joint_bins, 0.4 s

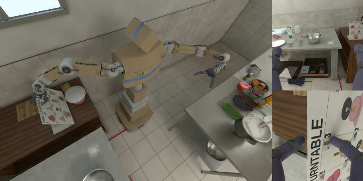R joints 60 125 -138 52 0 29 -31, -191 -874 248, 1 -49 -87, -1 87 -49, 46, tips 0 -32 146, 0 31 147. L joints 86 58 -63 60 -84 71 112, 435 292 499, 8 -99 -7, -100 -7 -5, 126, tips 0 75 146, 0 -74 147. Torso joints 630. Base. Camera 588 -505 1235, -40 34 -85, 55 83 7

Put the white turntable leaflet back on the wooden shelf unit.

118 132 135 134 129 129 129 146 128 114 128 128 143 128 128 128 128 128 128 128 128 255 128 128 128 128 128 128 128 128 128 128
